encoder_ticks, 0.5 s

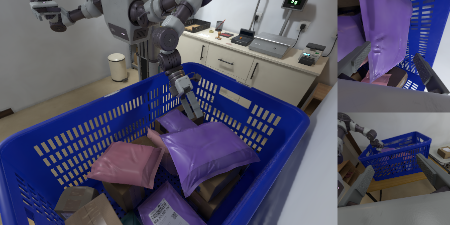R joints 54 46 -21 127 -53 21 -91, 432 -38 584, 8 99 -12, 100 -8 1, 104. L joints -3 118 -32 115 -57 -37 83, 308 713 368, 15 74 -65, 46 53 71, 104. Torso joints 742. Camera 740 956 791, -58 -49 -65, -68 74 4
2661,2576,1812,3493,1446,2288,1012,104,2014,3392,1680,3361,1397,1632,2997,104,742

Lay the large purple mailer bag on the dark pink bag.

2662,2575,1810,3492,1445,2287,1011,104,2230,3440,1382,3434,1664,1641,2944,104,742
